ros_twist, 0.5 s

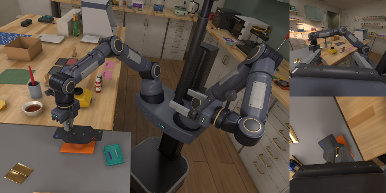R 631 -123 85, 0 0 -100, -92 -39 0, 15. L 358 215 341, 7 -100 -7, -100 -6 -3, 110. Camera 848 453 702, -62 -52 -59, -71 69 14

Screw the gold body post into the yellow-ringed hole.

right_twist: {linear: {x: 0.000, y: 0.000, z: 0.001}, angular: {x: 0.00, y: 0.00, z: 2.22}}
right_gripper: {position: 0.015}
left_twist: {linear: {x: 0.000, y: 0.000, z: 0.000}, angular: {x: 0.00, y: 0.00, z: 0.00}}
left_gripper: {position: 0.110}
